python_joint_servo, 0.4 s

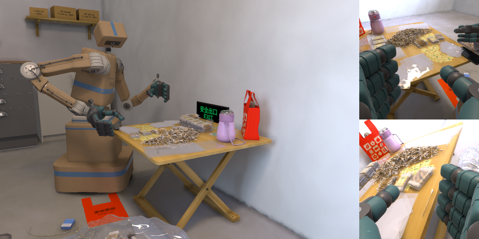R joints -61 33 138 87 37 69, 251 -474 553, 88 -42 -24, -48 -74 -47, 70, tips 0 -50 180, 43 46 183, 14 46 183, -14 46 183, -43 46 183. L joints 24 20 125 87 -79 44, 469 7 662, 9 -97 -24, -100 -9 0, 75, tips 0 52 180, 43 -49 184, 14 -49 184, -14 -49 184, -43 -49 184. Torso joints 137. Camera 591 -1979 883, 2 98 -20, 100 -1 1
right.servo_j([-1.073, 0.578, 2.401, 1.523, 0.640, 1.203])
right.gripper.move(0.070)
right.move_thumb(0.000, -0.050, 0.180)
right.move_index(0.043, 0.046, 0.183)
right.move_middle(0.014, 0.046, 0.183)
right.move_ring(-0.014, 0.046, 0.183)
right.move_little(-0.043, 0.046, 0.183)
left.servo_j([0.422, 0.346, 2.180, 1.520, -1.386, 0.777])
left.gripper.move(0.075)
left.move_thumb(0.000, 0.052, 0.180)
left.move_index(0.043, -0.049, 0.184)
left.move_middle(0.014, -0.049, 0.184)
left.move_ring(-0.014, -0.049, 0.184)
left.move_little(-0.043, -0.049, 0.184)
torso.move(0.137)

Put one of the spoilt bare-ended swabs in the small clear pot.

right.servo_j([-1.072, 0.582, 2.398, 1.522, 0.642, 1.207])
right.gripper.move(0.064)
right.move_thumb(0.000, -0.033, 0.183)
right.move_index(0.043, 0.056, 0.183)
right.move_middle(0.014, 0.056, 0.183)
right.move_ring(-0.014, 0.056, 0.183)
right.move_little(-0.043, 0.056, 0.183)
left.move_thumb(0.000, 0.051, 0.180)
left.move_index(0.043, -0.049, 0.183)
left.move_ring(-0.014, -0.049, 0.183)
